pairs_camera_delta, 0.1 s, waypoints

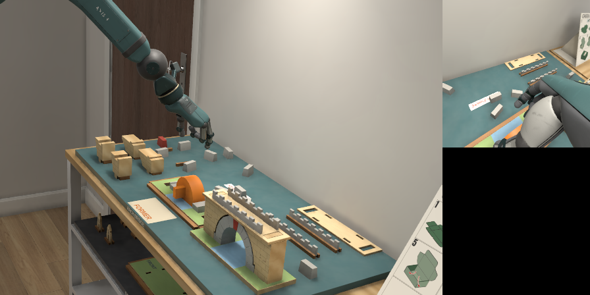R -69 -23 1618, -3 68 73, 85 40 -33, 42, tips 15 7 125, 15 85 126, 6 44 74. Base. Camera 732, 7 -94 -35

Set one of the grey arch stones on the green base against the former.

position x=-5 y=+1 z=+39 rotation rx=-5.1 ry=-11.7 rz=-7.0 grip=-2 thumb thumb_x=+0 thumb_y=+1 thumb_z=+0 index index_x=+0 index_y=-1 index_z=+0 middle middle_x=+0 middle_y=+0 middle_z=+0
